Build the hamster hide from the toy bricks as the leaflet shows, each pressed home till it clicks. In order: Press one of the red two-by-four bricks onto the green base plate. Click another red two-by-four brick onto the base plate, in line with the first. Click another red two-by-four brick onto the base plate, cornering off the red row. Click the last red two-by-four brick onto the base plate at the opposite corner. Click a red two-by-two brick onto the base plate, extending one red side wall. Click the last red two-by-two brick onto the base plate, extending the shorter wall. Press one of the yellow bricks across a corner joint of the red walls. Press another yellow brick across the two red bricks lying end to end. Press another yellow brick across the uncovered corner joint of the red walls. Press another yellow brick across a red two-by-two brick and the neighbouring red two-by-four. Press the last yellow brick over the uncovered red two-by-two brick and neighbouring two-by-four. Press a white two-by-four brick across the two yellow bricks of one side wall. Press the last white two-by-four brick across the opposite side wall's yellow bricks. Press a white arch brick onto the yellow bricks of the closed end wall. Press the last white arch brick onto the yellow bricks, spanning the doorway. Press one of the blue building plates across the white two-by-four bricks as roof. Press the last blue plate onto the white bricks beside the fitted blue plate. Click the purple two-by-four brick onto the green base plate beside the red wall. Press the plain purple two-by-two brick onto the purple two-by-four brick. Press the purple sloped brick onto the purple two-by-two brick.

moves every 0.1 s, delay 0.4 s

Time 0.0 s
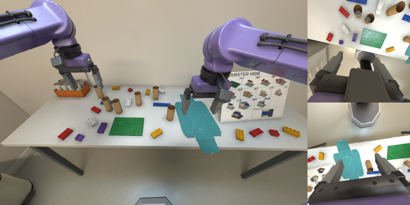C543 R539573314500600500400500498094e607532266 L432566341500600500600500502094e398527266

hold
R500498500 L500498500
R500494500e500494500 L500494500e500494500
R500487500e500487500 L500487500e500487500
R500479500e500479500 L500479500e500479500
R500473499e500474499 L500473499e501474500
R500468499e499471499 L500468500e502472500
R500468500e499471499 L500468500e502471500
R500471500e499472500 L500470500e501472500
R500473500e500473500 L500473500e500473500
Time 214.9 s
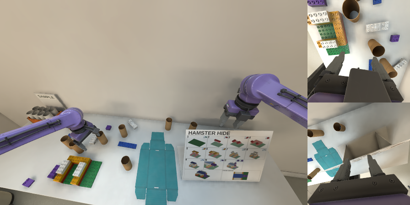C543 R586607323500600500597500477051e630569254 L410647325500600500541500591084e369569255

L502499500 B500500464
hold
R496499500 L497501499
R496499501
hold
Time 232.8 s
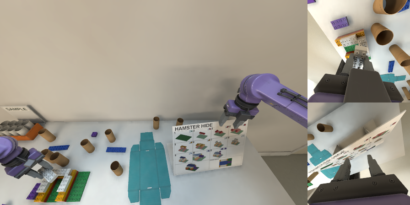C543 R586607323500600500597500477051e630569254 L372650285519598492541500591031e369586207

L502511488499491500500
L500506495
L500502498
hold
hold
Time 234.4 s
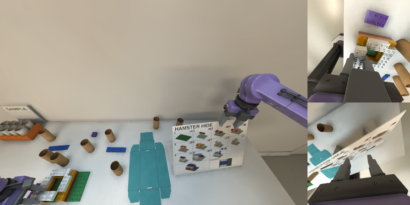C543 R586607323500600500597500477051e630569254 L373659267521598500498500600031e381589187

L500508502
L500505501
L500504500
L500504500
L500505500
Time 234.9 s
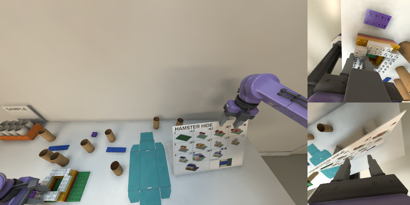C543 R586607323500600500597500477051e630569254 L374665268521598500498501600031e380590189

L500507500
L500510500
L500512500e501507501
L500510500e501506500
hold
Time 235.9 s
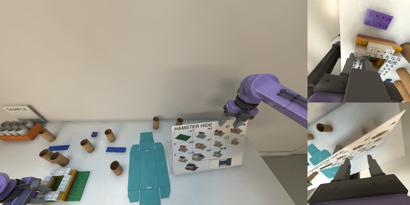C543 R585607323500600500597500477051e629569254 L373667269521598500498500600031e379591190

hold
L500501500500500500514
L500499500
L500494500500501500500
L500486501500502500500
L501475503500505500500
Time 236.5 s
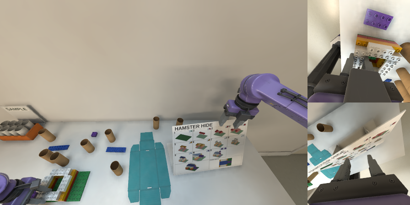C543 R586607323500600500597500477051e629569254 L373667268521598500498500600031e380591189

L503465506500508500500
L505459511500514501500e493490507
L508460515500520501500e490493512
L511469520500527502500
L514479522500532502500
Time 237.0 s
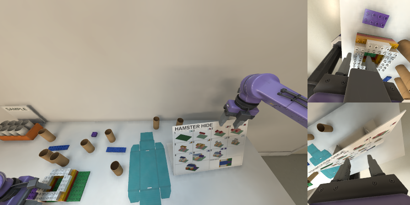C543 R586607323500600500597500477051e630569254 L374662269520598500501500600045e380589189

L516490524501535502500
L518496524501536502500
L519499524501536501500
L520500522501536502500
L521500522502536502500
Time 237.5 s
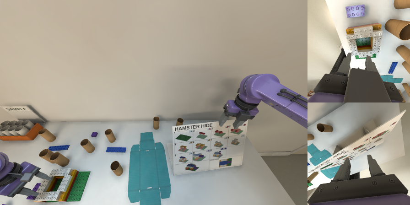C543 R586607323500600500597500477051e630569254 L378648276517598493535500594045e375586195

L522500522502536501500
L522500521502536501500
L523501520502536501500
L524502519503537501500
L525502519503537500500
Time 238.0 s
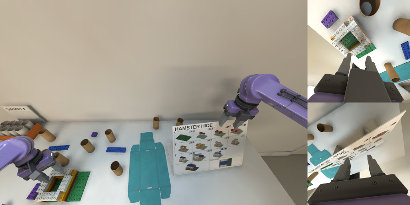C543 R586607323500600500597500477051e630569254 L386648285509599488578500562045e369585208

L525504518503536500500
L525505518503536500500
L527508516503536500500
L528510515502536499500
L528511514502536499500
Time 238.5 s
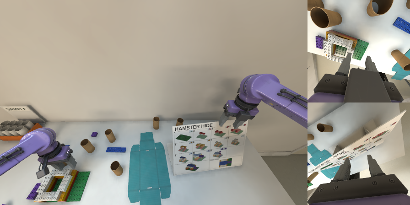C543 R586607323500600500597500477051e630569254 L396648294501599489599500512045e365583221

L529512513502536499500
L529512512503537499500
L530512512503537498500
L530512513502537498500
L530512515502536498500
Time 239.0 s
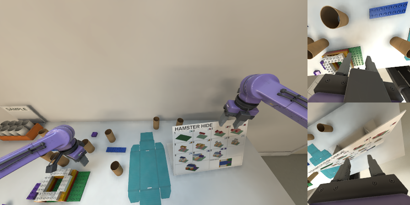C543 R586607323500600500597500477051e630569254 L408652301497600492592500460045e364581235

L530512520501536498500
L530512527501536497500
L530515535501535497500
L529518541501534497500
L527522541501530498500
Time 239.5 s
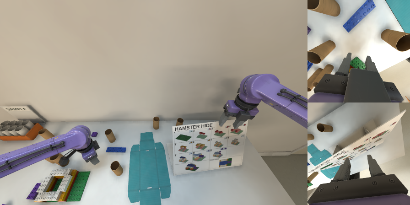C543 R586607323500600500597500477051e630569254 L421658306496600497558500418045e366578249

Re500500500 L524523538501526498500e523509539
L518520528501518498500
L511515518501511499500
L505508509501505499500
hold
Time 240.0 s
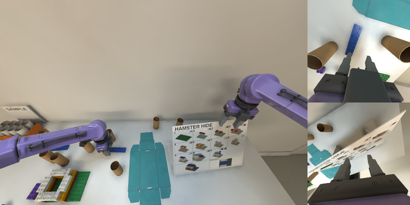C543 R586607323500600500597500477051e630569254 L433665321499600499512499401045e374577269

hold
hold
hold
hold
hold
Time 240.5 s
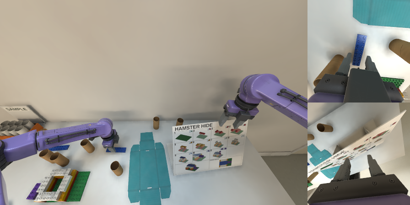C543 R586607323500600500597500477051e630569254 L437670327500600500497500400045e380580277

L500505500
L499510500
L499518500
L499521500
L500520499
L500516500
L500509500
hold
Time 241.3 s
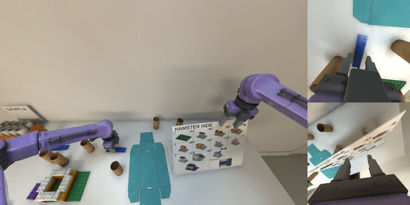C543 R586607323500600500597500477051e630569254 L437674328500600500498500400045e380581278

hold
hold
L500500500500500500469
hold
hold
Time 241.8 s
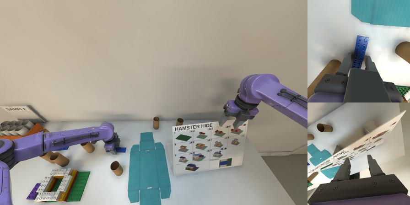C543 R586607323500600500597500477051e630569254 L437679327500600500498500400045e381583279

hold
L500499500
L497495498
L494490496
L486481490
L477473483e478493469
L466468475
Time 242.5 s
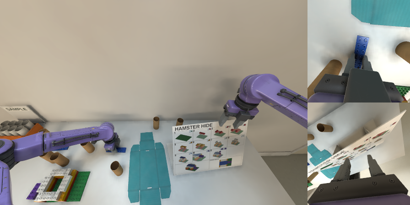C543 R586607323500600500597500477051e630569254 L437679327500600500498500400025e381583279

L458467469500499500500
L451470465
L447473462
L445477460499499501500
L445480459
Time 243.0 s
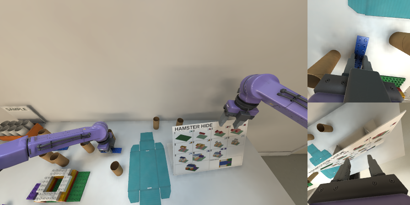C543 R586607323500600500597500477051e629569254 L430671323500600500498500400025e374581270

L444483458499499501500
L443486458499499500500
L443490459
L444495460499499500500
L449502463499499501500
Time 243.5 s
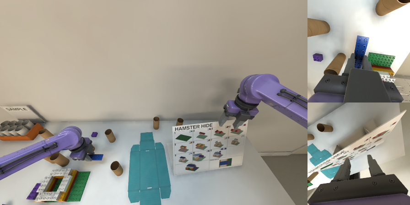C543 R586607323500600500597500477051e630569254 L408659307500600501499501400025e365581239

L456507468
L468509477499499501500
L479508485
L489505492
hold
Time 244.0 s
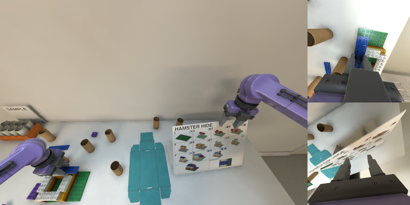C543 R586607323500600500597500477051e630569254 L385655291501600501500501400025e368586209

hold
hold
hold
hold
hold
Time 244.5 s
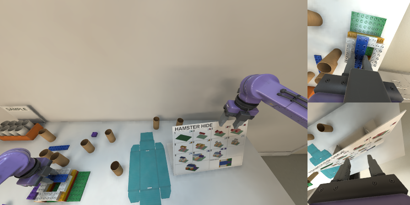C543 R586607323500600500597500477051e630569254 L376658284500600500501500400025e372587202

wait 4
L500502501500499500500
L500505501
L500508501
L500509501501499500500
L500507500
L500505500
L500503500
L500504500
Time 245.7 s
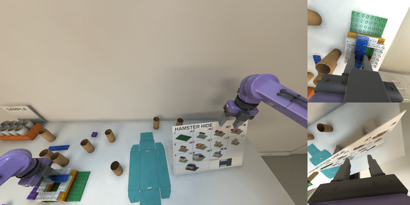C543 R586607323500600500597500477051e630569254 L376660284500600500502500400025e371587202

L500506500
L500508500
L500511500
L500514500
hold
